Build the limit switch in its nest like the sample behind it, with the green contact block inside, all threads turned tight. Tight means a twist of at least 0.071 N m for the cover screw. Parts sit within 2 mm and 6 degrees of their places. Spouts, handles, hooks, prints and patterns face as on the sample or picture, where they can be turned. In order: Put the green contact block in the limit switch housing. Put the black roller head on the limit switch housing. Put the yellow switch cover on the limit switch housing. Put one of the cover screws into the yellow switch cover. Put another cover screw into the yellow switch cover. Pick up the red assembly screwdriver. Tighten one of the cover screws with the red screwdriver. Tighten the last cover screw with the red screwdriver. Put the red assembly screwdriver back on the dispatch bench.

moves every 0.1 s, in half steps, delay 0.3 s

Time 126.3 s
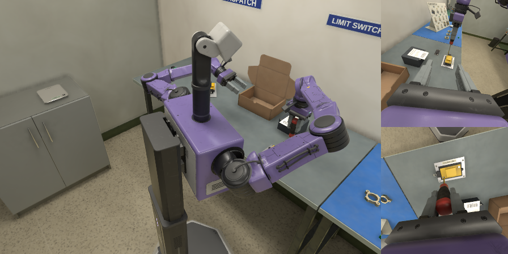C538 R613685482500600500436500577029e599622399 L564669544570534437433500426058e445664558

R500506500
R500516500
R500520500500526500500
R500516502500568500500
R500510502500610500500e499498506
R502510502500636500500
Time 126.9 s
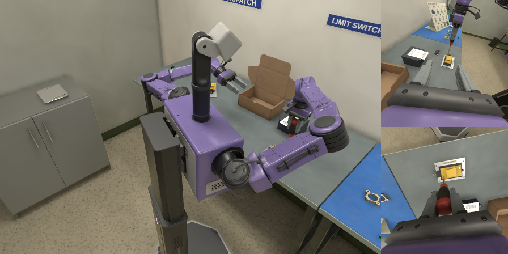C538 R614686482500600500435500576029e599622399 L564669544570534437433500426058e445664558

R503510503500648502500
R505510503502652502500
R506510501502654502500
R506510501502654502500
R504508499502652500500
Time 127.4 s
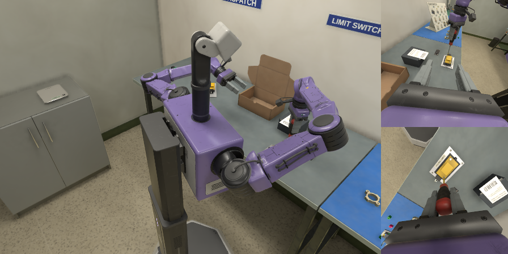C538 R614686482501600500516500599029e599622400 L563669544570534437433500426058e445664558

R504508499502652500500
R504508499500652500500
R504508499502654500500
R504508499502654500500
R503508497502654500500
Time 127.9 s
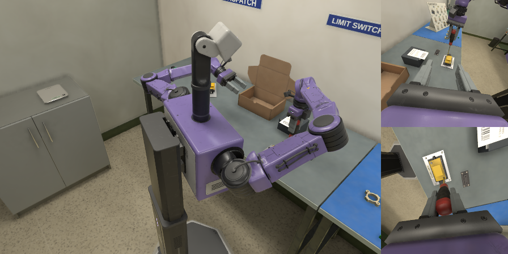C538 R615687482500600500593500537029e599622400 L563669544570534437433500426058e445664558

R503508497502652500500e499498496
R503508497502652500500
R503508497500652500500
R500508498500652500500
R500508498500654500500
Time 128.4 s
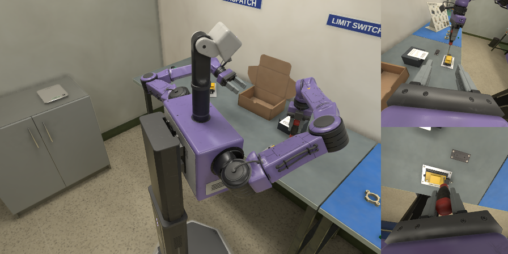C538 R615687481500600500579500439029e599622400 L563669544570534437433500426058e445664558

R498508498500654500500
R498508498500654500500
R498508498500652500500
R498508498500652500500
R498508500500652500500
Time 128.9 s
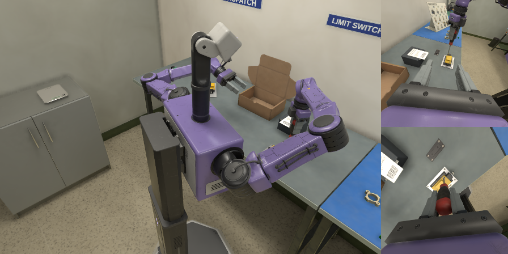C538 R614687481500600500488500401029e599622399 L563669544570534437433500426058e445664558

R498508500500652500500
R498508502500652500500
R498508502500652500500
R500508502500654502500
R500508502500628502500
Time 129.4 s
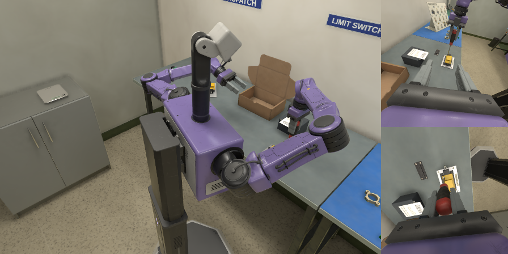C538 R614687481500600500409500459029e599621399 L563669544570534437433500426058e445664558

R502508502500584502500
R500508500500542500500
hold
hold
hold
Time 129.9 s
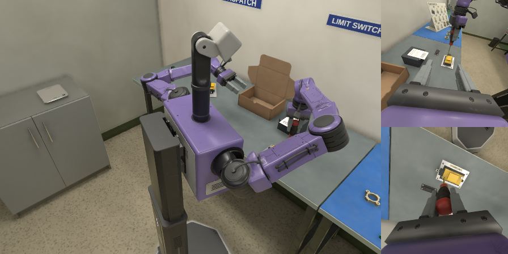C538 R613687481500600500406500534029e599621399 L563669544570534437433500426058e445664558

hold
R502498500
R502488500500492502500
R502486498500454502500
R502488498500410500500
R501494496500376500500
